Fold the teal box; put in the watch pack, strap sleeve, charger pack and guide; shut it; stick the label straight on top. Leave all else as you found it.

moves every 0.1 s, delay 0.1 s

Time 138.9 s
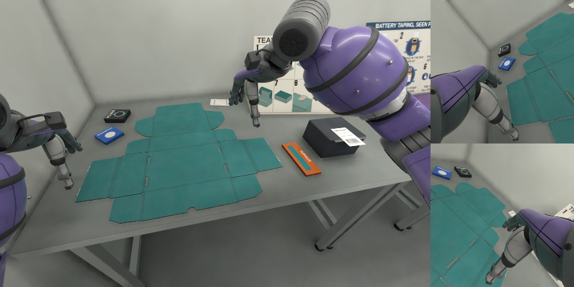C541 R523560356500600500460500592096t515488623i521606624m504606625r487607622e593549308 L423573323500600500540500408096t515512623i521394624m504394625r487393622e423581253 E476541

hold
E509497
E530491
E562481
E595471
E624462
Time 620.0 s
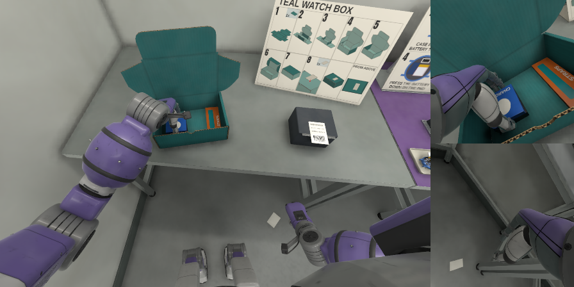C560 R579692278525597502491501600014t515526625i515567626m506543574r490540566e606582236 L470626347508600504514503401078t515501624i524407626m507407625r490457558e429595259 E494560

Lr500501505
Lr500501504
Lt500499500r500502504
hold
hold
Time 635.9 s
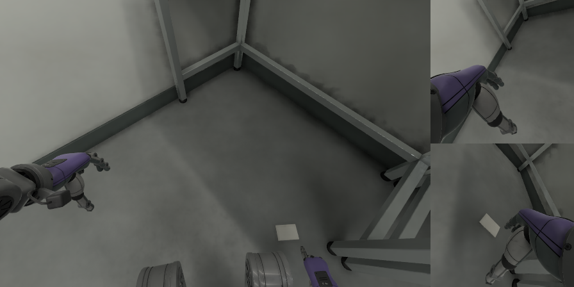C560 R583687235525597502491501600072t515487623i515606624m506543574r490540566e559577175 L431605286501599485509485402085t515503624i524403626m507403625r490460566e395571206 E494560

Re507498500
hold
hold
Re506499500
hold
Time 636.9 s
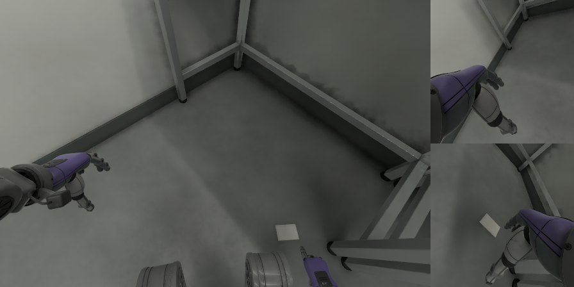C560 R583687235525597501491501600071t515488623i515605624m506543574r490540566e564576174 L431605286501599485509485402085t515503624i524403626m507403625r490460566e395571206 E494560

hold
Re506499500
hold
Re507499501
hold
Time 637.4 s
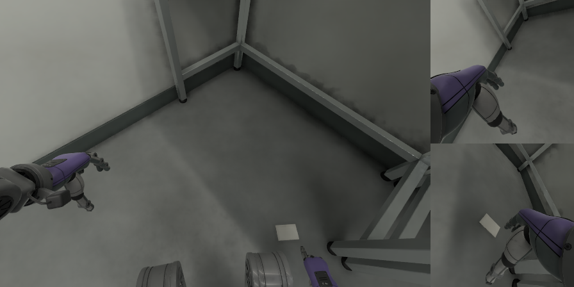C560 R583687235525597502491501600071t515488623i515605624m506543574r490540566e567576174 L431605286501599485509485402085t515503624i524403626m507403625r490460566e395571206 E494560

Re510498501
Re513498502
R501501501t500502501i500498501e515498504
R503508509500501500500t500507501i500493501
R505516519t500511501i500488501
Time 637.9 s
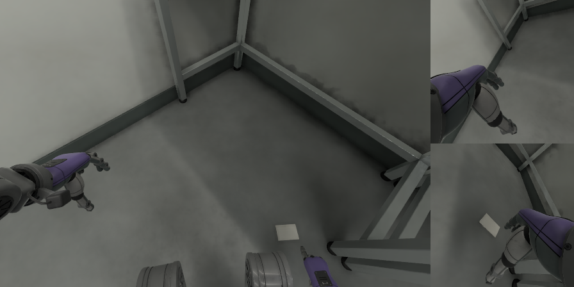C560 R584689237525597501492501600067t515490624i515602625m506543574r490540566e572576177 L431605286501599485509485401085t515503624i524403626m507403625r490460566e395571206 E494560

R506520525500502500500t500512501i500488501
R505521525t500506500
R505522525500502500500t500505500i500499499
R506521525501502499500i500499500
R500516522501501496500t500505500i500496500m500500498r500500498e495516524
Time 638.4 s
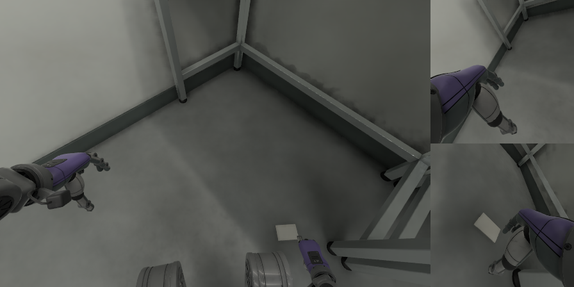C560 R587699249526597501495500600050t515502624i515591626m506543574r490540566e573585188 L431605286501599485509485402085t515503624i524403626m507403625r490460566e395571206 E494560

R494513520500500492500t500502500i500499500m500501500r500500499
R489512517500500490500t500504500i500496500m500500499r500500499e475516517
R488513517500500490500t500499500i500501499m500500501r500500501
R488512517500500490500t500499499
R489511517501500490500
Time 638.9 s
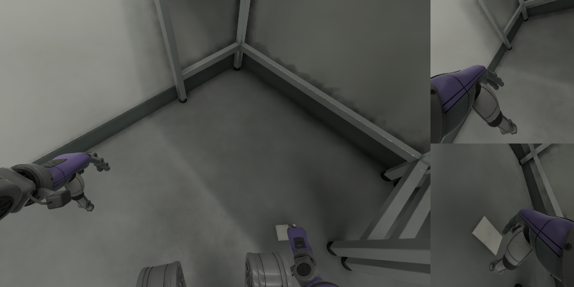C560 R583706259540592502495500600045t515505624i515588625m506543574r490540565e566593200 L431605286501599485509485402085t515503624i524403626m507403625r490460566e395571206 E494560

R493507512501500493500
R497502505
R499500500
hold
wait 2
R499502501t500502497i500496492
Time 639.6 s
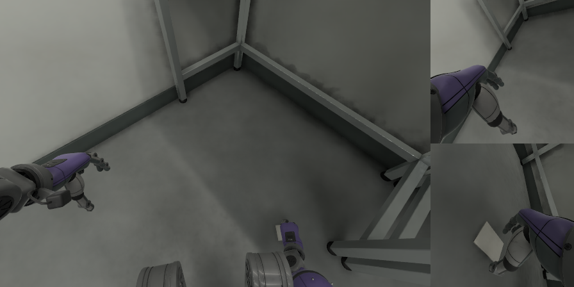C560 R581708263547588502495500600047t515504623i515589625m506543574r490540566e560597207 L431605286501599485509485402085t515503624i524403626m507403625r490460566e395571206 E494560

R498503503t500505493
R498504503i500496492
R498504502t500505492i500497494
R498504503t500503499i500497499
R498503503t500504499i500497499m500500498r500500498
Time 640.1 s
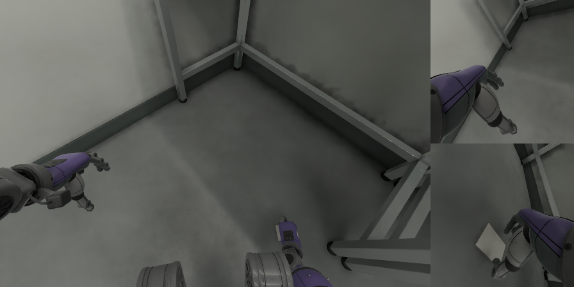C560 R580710264547588502495500600037t515511615i515582614m506543574r490540566e560598210 L431605286501599485509485402085t515503624i524403626m507403625r490460566e395571206 E494560

R499502502t500501499i499500500m499500500r500500501
Rt500503498i500498499m500500499r500500499
Rm500500498r500500498
Rm500500497
Rm500500497r500500497
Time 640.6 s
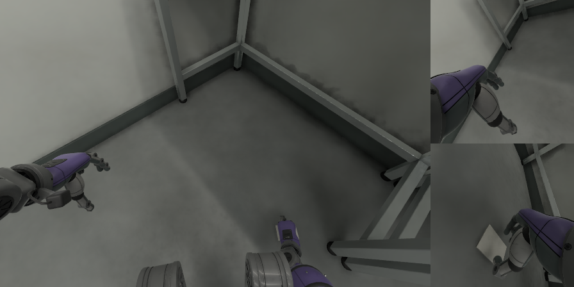C560 R580710265547588502495500600033t515514614i515580614m506543572r490540564e560598211 L431605286501599485509485402085t515503624i524403626m507403625r490460566e395571206 E494560

Rt500498500i500501500m500500503r500500502
Rt500498498i500502499r500500503
hold
hold
R501502500t500497503i500503503
R501503500500499501500
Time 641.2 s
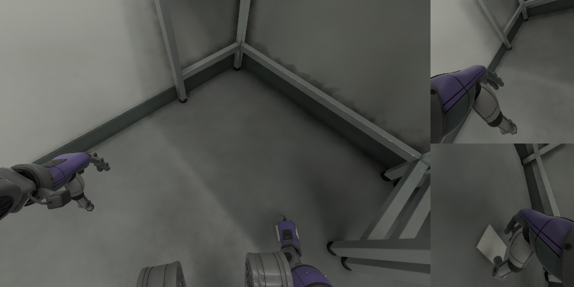C560 R580710265547588502495500600035t515512612i515581613m506543574r490540566e560598211 L431605286501599485509485402085t515503624i524403626m507403625r490460566e395571206 E494560

R502503500
R502503500
hold
R501502500
R501503501
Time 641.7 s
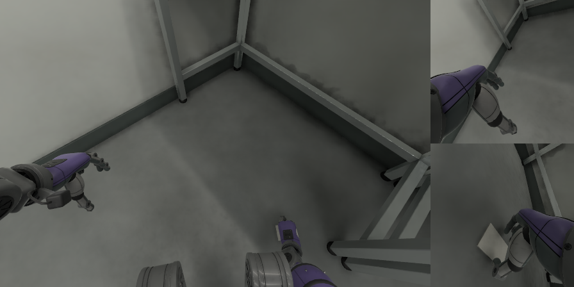C560 R581712265546589503494500600039t515510615i515584616m506543574r490540566e562599214 L431605286501599485509485402085t515503624i524403626m507403625r490460566e395571206 E494560

R501503501501499500500
R501502501
R501502500
hold
R501501500
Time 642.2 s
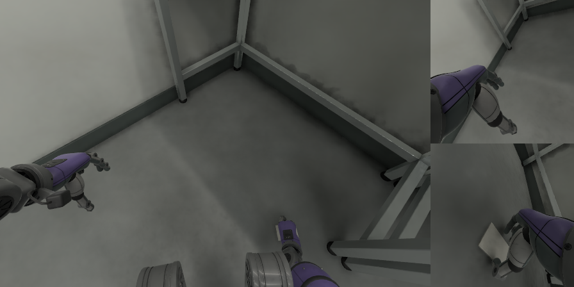C560 R581713265546589504493499600039t515510615i515584616m506543574r490540566e562599217 L431605286501599485509485402085t515503624i524403626m507403625r490460566e395571206 E494560

hold
hold
hold
R500501500
R501504500
R502505500500500499500
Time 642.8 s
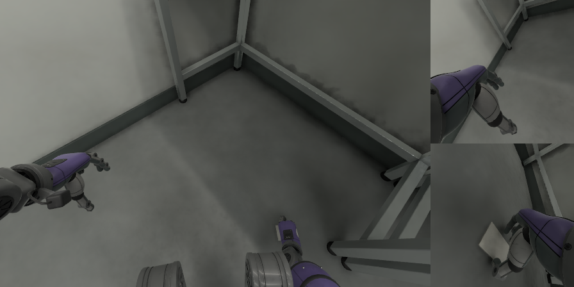C560 R581714265546589504493499600039t515510615i515584616m506543574r490540566e562599219 L431605286501599485509485402085t515503624i524403626m507403625r490460566e395571206 E494560

R502504500
R501503500
hold
R501501500
R501499500
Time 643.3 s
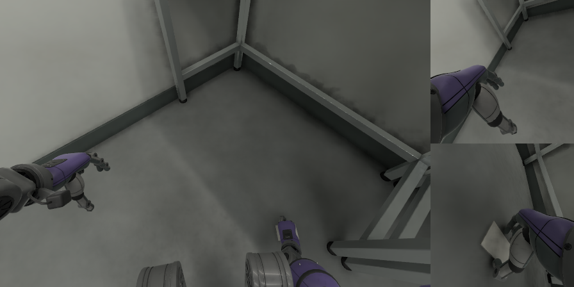C560 R582715266547588503494499600040t514509614i515584616m506543574r490540566e562600222 L431605286501599485509485401085t515503624i524403626m507403625r490460566e396571206 E494560

R500499499
hold
hold
R500500500
hold
Rt502500501
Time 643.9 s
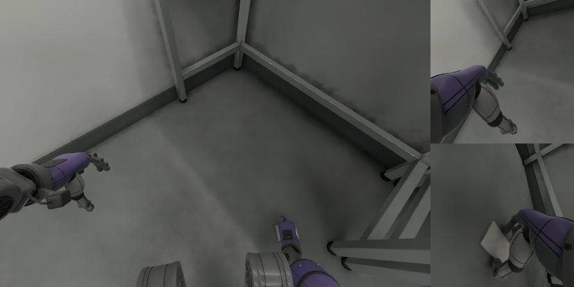C560 R582715265547588504493499600039t515510615i515584616m506543574r490540566e562600221 L431605286501599485509485402085t515503624i524403626m507403625r490460566e395571206 E494560

hold
R500501500500501500500
R500503500499501500500
R500503500499501500500t502500500
hold
R500501500
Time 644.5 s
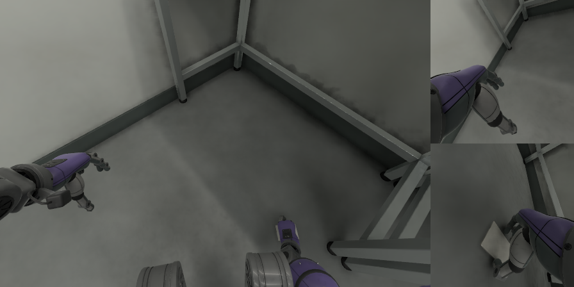C560 R582715266547588502495500600039t514509615i515584616m506543574r490540566e561600221 L431605286501599485509485401085t515503624i524403626m507403625r490460566e396571206 E494560

hold
R500500500t504501500
R500501500
hold
R500502500
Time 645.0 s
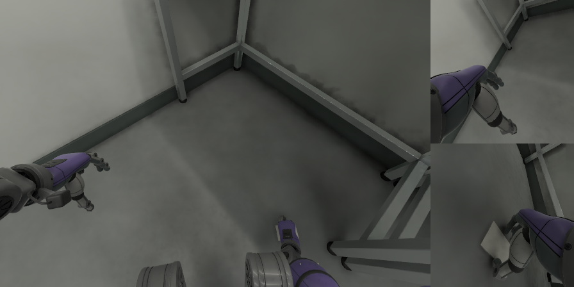C560 R582715266547588502495500600039t514510615i515584616m506543574r490540566e561600221 L431605286501599485509485401085t515503624i524403626m507403625r490460566e395571206 E494560

hold
Rt504500500
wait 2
Rt502503498i500499500
R501502500t502509499i501491499m500500498r500500499
Rt502517498i502483497m500500497r500500497
Rt501518498i502481496m500500497
R500502499t501513498i502486497m500500497r500500497
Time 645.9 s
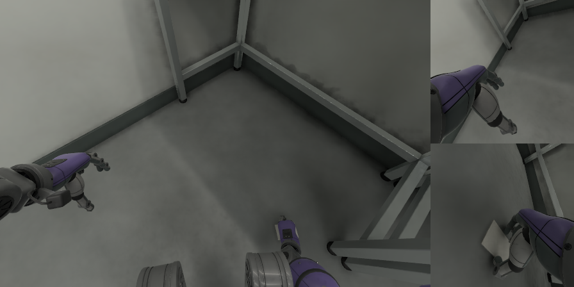C560 R582715266547588503495500600031t515515614i515579615m506544572r490540564e561600222 L431605286501599485509485402085t515503624i524403626m507403625r490460566e395571206 E494560

R501503499m500500497r500500497
Rm500500497
Rt502513498i502488497m500500497r500500497
Rt502512498i502489497m500500497r500501497
Rt502511498i502490497m500500497
Rt502510498m500500497r500501497
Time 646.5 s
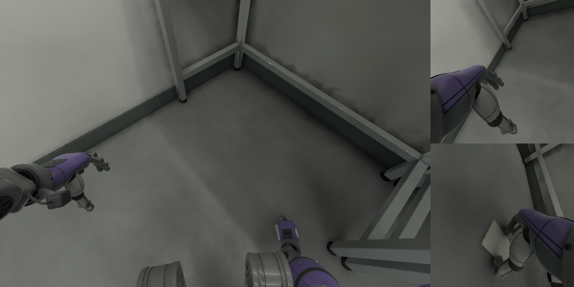C560 R582715266547588503495500600032t514515613i515579614m506544566r490541558e561600223 L431605286501599485509485401085t515503624i524403626m507403625r490460566e395571206 E494560

Rt502509498i502491497m500500497r500501498
Rm500501498
Rt501508499i501492498r500501499
R500503499t501506499i501493499m500501499
Ri501494499
Rt502505500i501495500
Rt502504500i501496500
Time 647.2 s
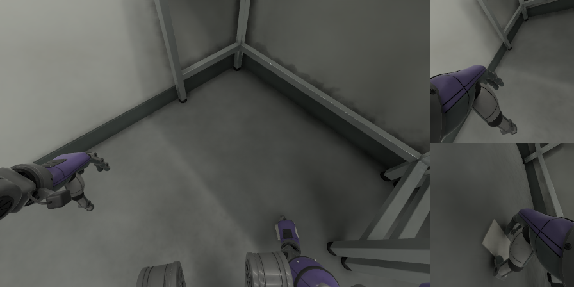C560 R582716266547588503495500600033t514514611i515580613m506545563r490543556e561600224 L431605286501599485509485401085t515503624i524403626m507403625r490460566e396571206 E494560

Ri501497500
Rt502503500
Rt502502501i501498501m500500501r500500501
Rm500500502
Rt502502500i501498500r500500502
Rm500499502r500499502
Rm500499502
hold
Ri500498500m500500502r500500501
R500502499t502504500i501496500m500500502r500500502
hold
R501503499m500500502r500499502
